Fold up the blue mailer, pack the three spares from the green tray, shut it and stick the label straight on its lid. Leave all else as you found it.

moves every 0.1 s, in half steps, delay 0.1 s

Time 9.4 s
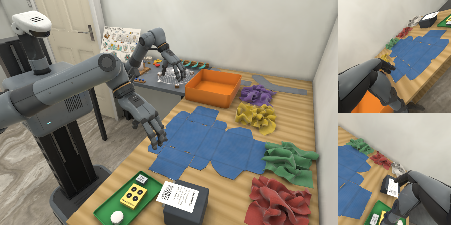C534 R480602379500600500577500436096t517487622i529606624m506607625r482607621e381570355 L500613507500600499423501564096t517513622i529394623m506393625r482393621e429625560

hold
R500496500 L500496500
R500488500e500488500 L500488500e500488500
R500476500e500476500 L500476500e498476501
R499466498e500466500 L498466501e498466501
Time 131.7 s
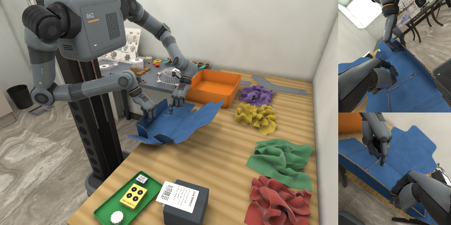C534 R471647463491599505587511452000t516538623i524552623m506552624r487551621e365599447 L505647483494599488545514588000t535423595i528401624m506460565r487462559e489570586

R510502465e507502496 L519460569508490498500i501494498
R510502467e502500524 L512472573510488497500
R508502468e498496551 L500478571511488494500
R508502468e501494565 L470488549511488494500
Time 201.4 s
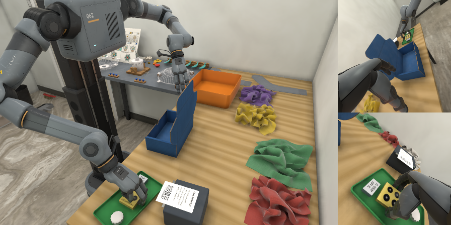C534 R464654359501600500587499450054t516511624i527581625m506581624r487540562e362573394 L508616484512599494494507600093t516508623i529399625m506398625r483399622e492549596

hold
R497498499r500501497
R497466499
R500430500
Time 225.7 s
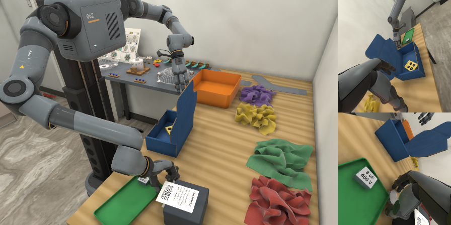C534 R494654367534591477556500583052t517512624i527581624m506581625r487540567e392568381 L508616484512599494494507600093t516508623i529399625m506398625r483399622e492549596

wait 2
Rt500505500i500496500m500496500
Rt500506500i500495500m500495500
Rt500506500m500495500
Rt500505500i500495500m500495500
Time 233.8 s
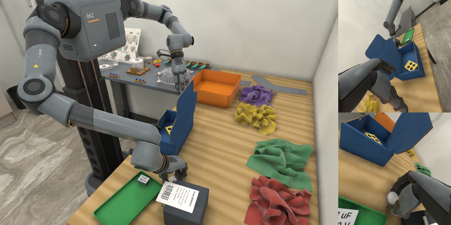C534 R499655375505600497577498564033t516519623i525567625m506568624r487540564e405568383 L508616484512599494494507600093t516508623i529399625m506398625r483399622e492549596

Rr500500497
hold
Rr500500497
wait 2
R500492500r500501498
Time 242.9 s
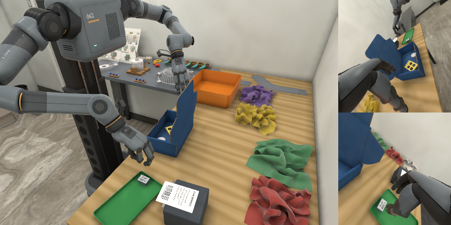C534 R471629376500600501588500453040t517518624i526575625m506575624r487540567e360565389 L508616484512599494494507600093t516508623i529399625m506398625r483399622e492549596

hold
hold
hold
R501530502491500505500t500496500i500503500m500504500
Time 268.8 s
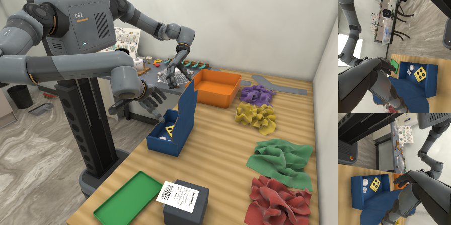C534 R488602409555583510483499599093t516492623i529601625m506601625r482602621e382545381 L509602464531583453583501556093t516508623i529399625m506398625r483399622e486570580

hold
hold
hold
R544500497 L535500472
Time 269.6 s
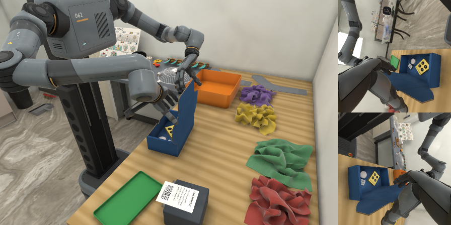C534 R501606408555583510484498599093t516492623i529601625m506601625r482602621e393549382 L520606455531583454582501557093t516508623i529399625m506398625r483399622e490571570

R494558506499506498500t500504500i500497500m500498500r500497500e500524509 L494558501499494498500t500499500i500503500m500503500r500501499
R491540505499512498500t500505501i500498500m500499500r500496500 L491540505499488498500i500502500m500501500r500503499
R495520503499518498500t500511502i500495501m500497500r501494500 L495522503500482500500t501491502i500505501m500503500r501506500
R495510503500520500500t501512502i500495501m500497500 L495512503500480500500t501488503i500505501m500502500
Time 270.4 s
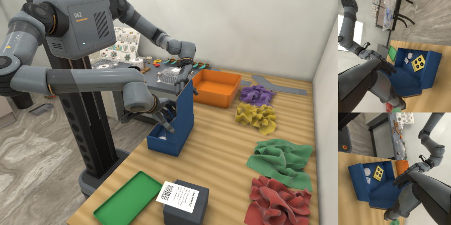C534 R499616409556583496507500600072t515505625i528592626m506596625r483597621e389552383 L517616456542582462568500574077t514498625i528408626m506403625r483400621e484577572

R494502506500524500500t502509500i500495500m500496500r500495501 L492506502501476502500t503491500i500504500m500503500
R494502506500522500500t502509499i500496500m500496500r501494501 L491504500500476500500t502492500i500504500m500504500r501507501
R494500506502520499500t502509499i500494500m500495500r501493501 L491502500500478500500t502492499i500505500m500504500
R494500506502518499500t502510498i500493499m500494499r501492500e488486495 L493502499500480500500t502491499i500505500m500504500r501506501
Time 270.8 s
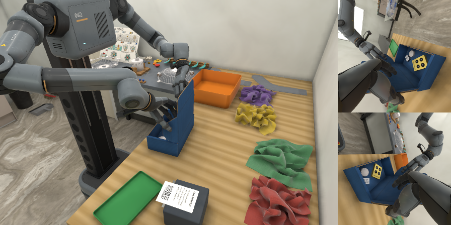C534 R497616410555583487523500597058t516515625i527586626m506592625r483594621e384550382 L516617456547583469555500583062t515489626i527413626m506407625r483405620e480581573

R496500505500516500500t502512497i499490498m500491499r501490500 L495502498500482500500t502491499i500506500m500505500r501507500
R498500505500516500500t502515497i499489498m500489499r501489500 L496502500500482500500t502490498i500508499m500507500r501509500
R498500505500516500500t502517496i499487498m500487499r501487500 L496500500500484500500t502486497i499511498m500510499r501512500
R497500504500512500500t502513497i499490499m500489500r501487500 L495500498500486500500t502481495i499516497m500515499r501514500
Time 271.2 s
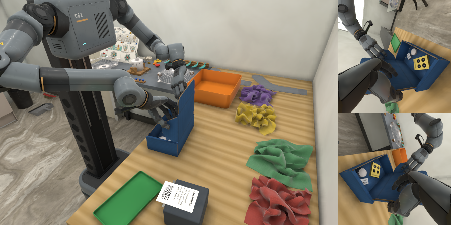C534 R496616411553583481534500594035t517526622i526574624m506581624r484584621e382548381 L515617456550583475544500590045t517479624i526421625m506414625r484412621e475585572

R497498504500510500500t501507498i500495499m500493500r501493500 L496498500499488498500t502483495i499514497m500514498r501515500
R496498502500510500500t501499500i500501500m500498500r500495500 L496498500499492498500t501490497m500511499r501513500
R498498501500508500500t500493502i500504501m500500501 L498498501500494500500t501497499i500503500m500506500r501507500
R500498500499506498500t500490502i500505501r500498500 L499500503500494500500t500502501i500498501m500502501r500505500
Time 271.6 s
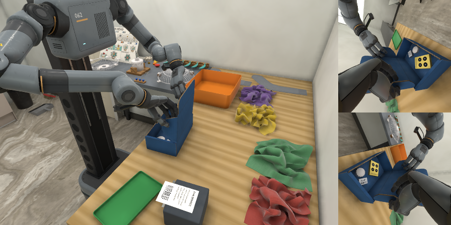C534 R496616411551583477541500591024t517530621i526568623m506573624r485574621e380549381 L514617456552583478538500592017t518466621i525436622m506429623r485428621e473587572

R499500498499506498500t500494502i500501501m500499501r500497500 L501500502500494500500t499510503i501493503m500499502r500501500
R499500498500506500500t501502500m500499500r501494500 L501500502500494500500t499511503i501494502m500499501
R498502496t502513498i500494499m500498499 L499500503500494500500t500506502i500498501m500502501r500501500
R498502496500504500500t502522495i499490498m500496499 L499502503500494500500t501496499i500502499m500501499r501506500
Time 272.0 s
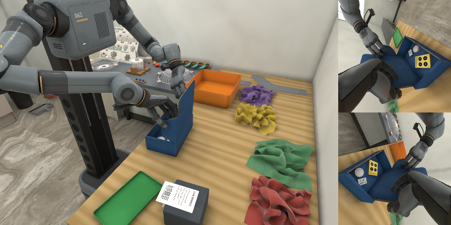C534 R496616411550583475545500589032t516523623i526571625m506572624r485570621e379550382 L514616457553583481534500594030t516476624i526430625m506429625r485430621e471588571

R499500498500506500500t503525492i499488497m500494498 Lt502488497i500506498m500502499
R498498501t502516495i500493498m500496499 L501500502500498500500t502480495i499509498m500504499
R498498501t501508497i500496499m500496499r500497500 L499498503500498500500t502477493i499511497m500505498r500501500
R497498499t500496502i500503501m500500501 L497498504t502479493i499509497m500505498
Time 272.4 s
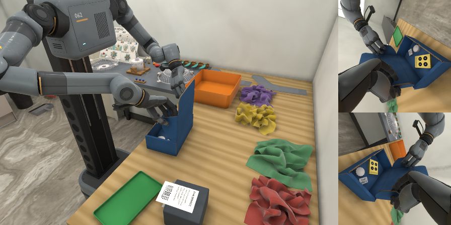C534 R495616410550583474547500588004t518543619i525559622m506567623r486567621e378551382 L514617458553583482531500595014t517466622i525438623m506433624r486436621e470589571

R497498499t500498501i500502501m500500501 Lt502486495m500503499
Rt500502499i500500501m500499500 Li500505499m500504500r500504499
Rt501508497i500497499 Lt500497500i500503500m500501501r500504499
Rt501510496i500495498m500497499 L500500500i500504500m500501500
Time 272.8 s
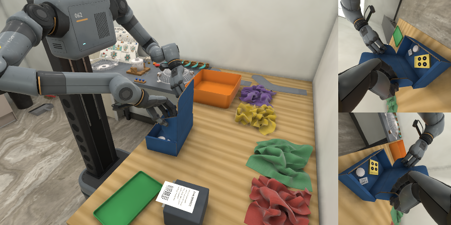C534 R495616410550583474547500588007t518540620i525561623m506566623r486565621e378550382 L514617458553583482531500595001t518457619i525442622m506438623r486436621e470589571

Lt500494498i500505499m500502500
Rt500502499i500501500m500501500r500497499 Lt501492497
Rt500501500 Lm500502500
Rt500505499i500497500m500498500 L499498503m500502500
R499500498t501507498i500495500m500496500 L497498504500502500500i500505499
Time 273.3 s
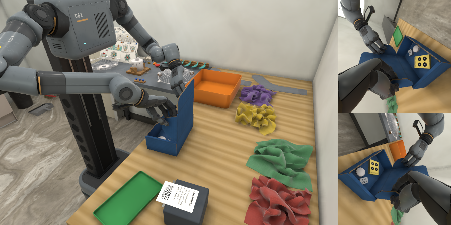C534 R495616410550583474547500588004t518542620i525559622m506565623r486564621e378551382 L514617458553583482531500595000t518458620i524443622m506439623r486437621e470589572

R496500497500498500500t501510496i500494499r500497499 L498498505t502490496i500506498
R495500496t502512495i500494498m500497499r500496499 L498500505t502487495i499507498m500503499
R496500497 L498500505t502484494i499508497m500504499
R496498497500500500500t502514495i499492498m500496499 L498500505t502484493r500503499
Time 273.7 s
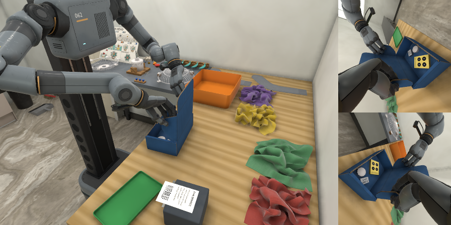C534 R494616410550583474546500589000t518543620i524557622m506562623r486565621e378550382 L513616459553583482532500595000t517458621i524443623m506439623r486436621e470589573

R496498497 L500500504500500500500t503484493i499510496m500506498
Ri499491497m500495499 Lt503484493
Rt503515493i499490496m500494498
R499500498r500494498
Rt503516493 Lt503483493
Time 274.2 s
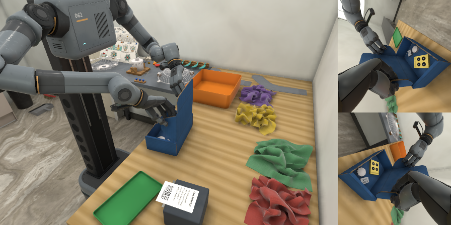C534 R494616410550583474545500589000t517543621i524557623m506562623r486565621e377549381 L513616459553583481533500594000t517457621i524444623m506439624r486436621e470589573

L501498502e515488507
Rr500495498 Le534470516
Le542458518
L504498503e542454518
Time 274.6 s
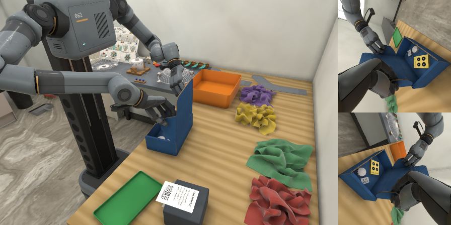C534 R494616410550583475545500589000t517543621i524557623m506562623r486565621e377549381 L513616459553583481533500594000t517457621i524443623m506439624r486436621e473586575

L503500501499496498500t504482492i499511496m500507498e531466511
R496502502499506498500 L496502497499492498500
R496502505497510495500 L490502494498490496500
R493504508498512492500 L487504493497490495500
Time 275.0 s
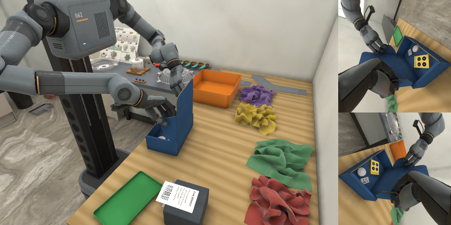C534 R494616410550582473548500588000t517543621i524557623m506562623r486565621e377550382 L513617459554582483530500595000t517457621i524444623m506439624r486436621e479580577

R494504510498512492500 L485504494495488491500
R494504515496512489500m500495499r500497499 L483506493496488489500
R493506517495512487500 L480508493495488487500t503483492r500502500
R490508519495512482500 L480510493491488484500t503482492i499512496
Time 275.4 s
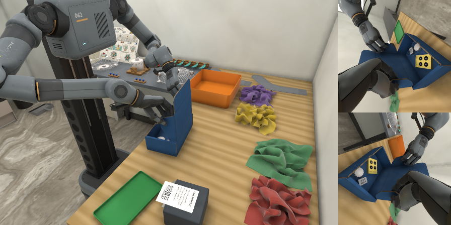C534 R493617412553578466555499584000t517543621i524557623m506560623r486563620e372558385 L510618458561578485522501598000t518457621i524443623m506441624r486438620e473585575

R487510518494510481500 L478512494490490482500t504481491i499512495r500502500
R485512519493508479500t503517492i499489496m500496498r500499500 L476516497489492481500i499513495r500503499
R485516519492508477500 L476520497489494479500
R485520518490506474500 L476524502488496474500
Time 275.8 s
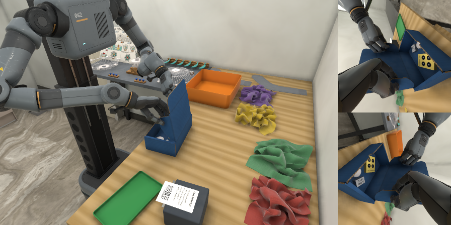C534 R490619415561568459561494579000t518544621i524557623m506559623r486562620e363572394 L506619457572568485515506599000t518457621i524443624m506442624r486441620e462593574

R481526515488502470500 L475530504487498473500
R477530512488500470500 L474534507486500471500
R478530510489500472500i499487495m500498499r500499500 L474534507486502471500
R481530508491498475500 L479532507489504476500e402512492
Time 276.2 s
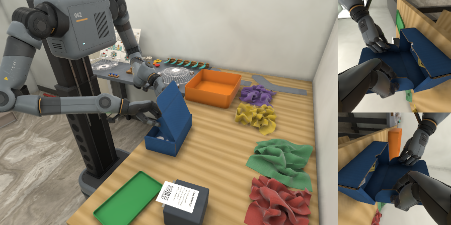C534 R486623418573550453560487579000t518544621i524558624m506559623r486561620e351586413 L502623458585550481514514598000t518457621i524443624m506443623r486441620e443598575

R486528508493498479500 L482528505491504480500e435504494
R489526506495498482500 L487526505491502484500e476498506
R489526506494498485500 L486530503493504488500e516494516
R491526505495498487500 L490530503493504488500e549490523
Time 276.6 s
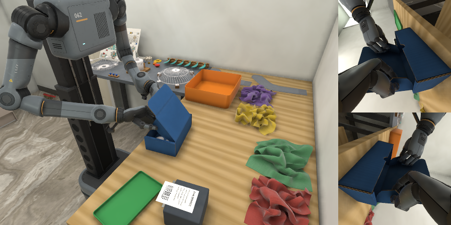C534 R483628419580536452557482580000t518544621i524558624m506559623r486560620e346592428 L499628460591536477517518597000t518457621i524443624m506443623r486441620e429599575

R494524506497498486500 L493528504493504488500t503481491i499514494m500502499
R496524505497498486500 L495528503493504488500
R497522504498500488500 L495526503494504489500
R499514503499500494500t504518492i499486494r500502501 L498518501
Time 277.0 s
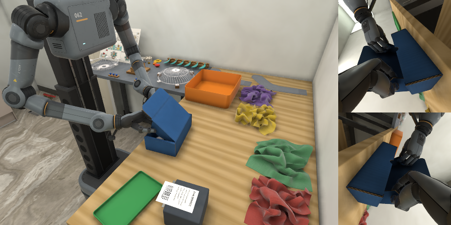C534 R481632419584525452553479582000t517543621i524558624m506559623r486559619e346595436 L497633460593525474521522595000t517457621i524443624m506442623r486442620e440597579

L499510498500502500500
R503504501
hold
hold
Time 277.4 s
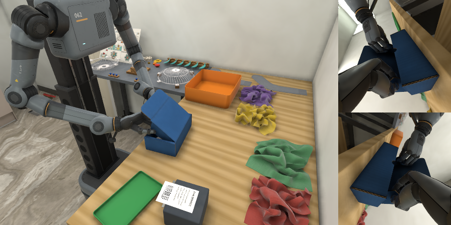C534 R480633419585522452553478582000t517544621i524557624m506559623r486560620e346596439 L496634461593523473522523595000t517457621i524443624m506442623r486442619e443596579

L503506501t503487494i499510496m500502499
L501508502t501497499i500502499m500501500
Rt505519491m500497500r500501501 L501508502t500501500i500499500m500499500
L504508503t500501500i500498500m500498500r500499500
Lt501501500i500498500m500498500r500498500
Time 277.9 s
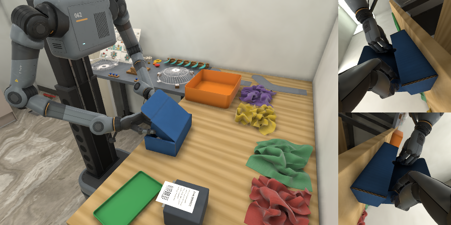C534 R480633419585522452553478582000t517544621i524557624m506559623r486560620e346596439 L496634461593523472522522595000t516459622i524443624m506442623r486441620e444596580

L502504504t501501500i500497500m500497500r500497500
L494502506t501509500i501493500m500493500r499492500
Ri499485494r500499500 L480498509t501514501i501492501m500492501r499492501
L459492513t501515501m500494501
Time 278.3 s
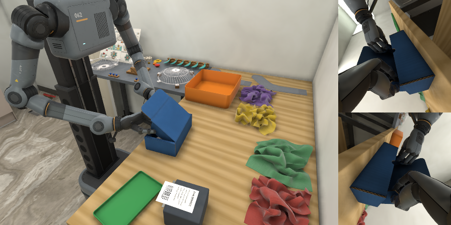C534 R480633419585522452553478582000t517544621i524557624m506559624r486560621e346596439 L496635462593524472522522595008t517463622i525439624m506438623r486438620e444596580

L443488517t500512501r500498501
L436488521
L439488526t500502500i500497499m500498500r500498500
L457488542t500504500i501492500m500492500r499492500
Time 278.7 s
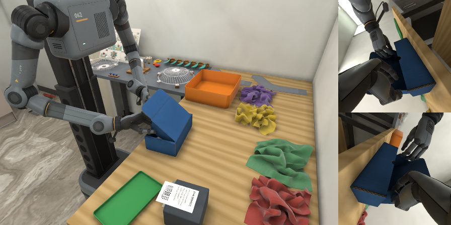C534 R481633419585523452553478582000t517544621i524557624m506559624r486560621e346596439 L485633466593524473522522595030t517479623i525433625m506432624r486432621e437595585

L483488561i501492500
L507488583e511450567
L522486590e520440571
L526482581498498505500t500506500i501494500m500494500r499494500e519442560
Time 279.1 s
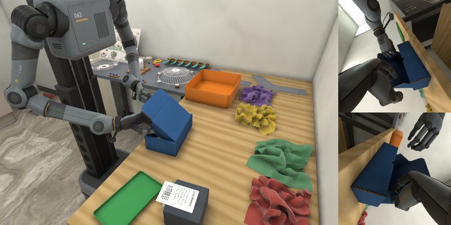C534 R481633419585523452553478582000t517544621i524557624m506559624r486560621e346596439 L480630479593524473522522595041t517482623i526425625m506425624r485424621e435587597

L524476560497494511500t500511500i501489500m500489500r499489500
L519466531494488519500t500516500i501484500m500484500r499484500
L516458505494482526500t500518500i502482500m500482500r498483500
Rt506520491 L514454492493482529500t500516500i501486500m500484500r499485500
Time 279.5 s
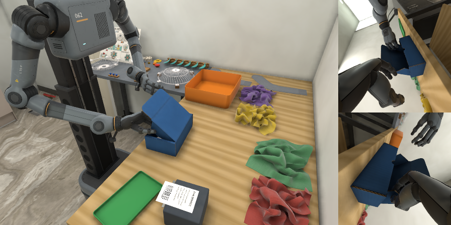C534 R481633420585523452553478582000t517544621i524557624m506559624r486560621e346596439 L485625492592532476516526595061t517492623i527414625m506414624r484414621e437577607

L513454491494482531500t500511500
L514454492494482531500i500495500m500495500r500495500
L515452494491482530500
L517452493491482530500i500499500
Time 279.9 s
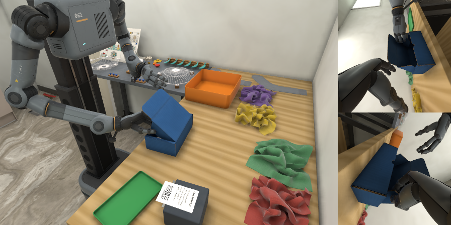C534 R481633420585523452553478582000t517544621i524557624m506559624r486560621e346596439 L488615491585551486497532595092t517508623i528400625m506399625r483399621e421580604

L519456492493482529500t500502500i500499500m500497500r500497500
L514460483494482531500t500505499i500496499m500495500r499495500
L508464468494482531500m500495500
L501468447492480532500i500497499r500497500
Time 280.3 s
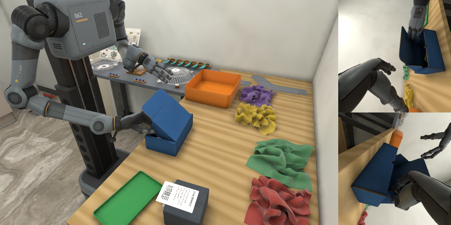C534 R481633420585523452553478582000t517544621i524557624m506559624r486560621e346596439 L491606490573568492477535591096t517510623i529397624m506396625r482396621e421585598

L496472429491480530500
L494474419491482530500
L495476416491482530500
L495476416490480528500e533532373
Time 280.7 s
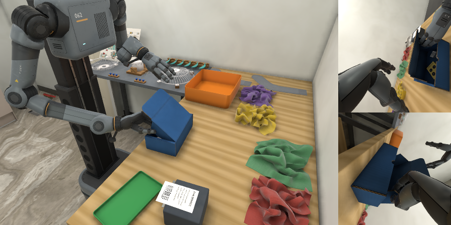C534 R481633420585523452553478582000t517544621i524557624m506559624r486560621e346596439 L490600476556583497457533584096t517513622i529394623m506393625r482393621e427599576

L494476419490480528500e561516391
L500480425488480525500e571504409
Rt505515493i499488495m500498499r500499500 L504490432486478521500e562498425
R502504499t502505498i500496499m500499500 L508502443485474515500e545494448
